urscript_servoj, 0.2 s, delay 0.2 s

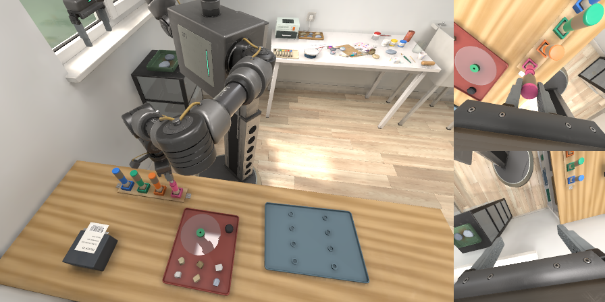R joints 158 25 -121 117 -74 54 -138, 390 -228 1351, 1 -9 -100, 79 61 -5, 110. L joints 96 28 -111 119 -72 -4 -21, 438 191 977, 0 0 -100, -35 -94 0, 29. Torso joints 827. Base. Camera 522 675 1646, -39 -50 -78, -78 63 -2
servoj([2.7580, 0.4440, -2.1091, 2.0340, -1.2923, 0.9377, -2.4115]) # right
rq_move(0) # right
servoj([1.6759, 0.4860, -1.9351, 2.0828, -1.2500, -0.0691, -0.3610]) # left
rq_move(188) # left
set_torso([0.827])
set_base([0.000, 0.000, 0.0000])

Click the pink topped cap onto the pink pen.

servoj([2.7591, 0.4437, -2.1101, 2.0322, -1.2936, 0.9392, -2.4144]) # right
servoj([1.6377, 0.4745, -1.9678, 2.0580, -1.2174, -0.1136, -0.3786]) # left
rq_move(254) # left
set_base([0.000, 0.000, 0.0003])
